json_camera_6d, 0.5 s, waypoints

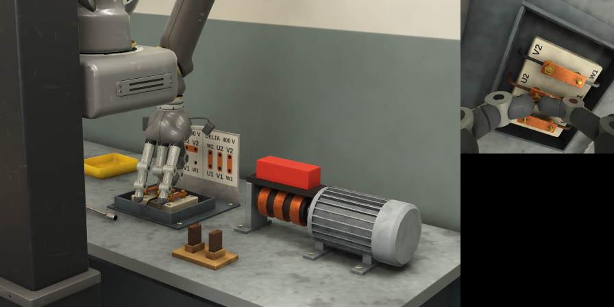R -136 71 1739, -2 97 23, -33 21 -92, 3, tips 0 -15 158, 30 111 168, 0 11 160, -30 101 174. Base. Camera 573, 1 -97 -26
{"arm": {"position": [-0.136, 0.071, 1.739], "rotation": [0.945, 0.093, -0.312, -0.325, 0.214, -0.921], "gripper": 0.003, "thumb": [0.000, -0.015, 0.158], "index": [0.030, 0.111, 0.168], "middle": [0.000, 0.011, 0.160], "ring": [-0.030, 0.101, 0.174]}, "base": [0.000, 0.000, 0.000]}

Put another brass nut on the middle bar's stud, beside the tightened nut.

{"arm": {"position": [-0.136, 0.072, 1.739], "rotation": [0.816, 0.156, -0.556, -0.577, 0.178, -0.797], "gripper": 0.001, "thumb": [0.000, -0.010, 0.155], "index": [0.030, 0.110, 0.169], "middle": [0.000, 0.002, 0.155], "ring": [-0.030, 0.099, 0.174]}, "base": [0.000, 0.000, 0.000]}
